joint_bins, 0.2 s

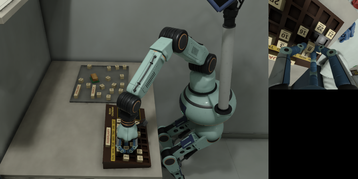R joints -46 39 77 -8 53 -39, 404 446 71, 4 7 -100, 2 100 8, 18, tips 0 -30 148, 9 6 147, -9 6 147. Torso joints 198. Base. Camera 443 1186 960, -7 -80 -60, -100 7 2

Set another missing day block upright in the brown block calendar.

129 128 128 128 128 127 6 128 128 128 128 128 128 128 128 128 128 128 128 128
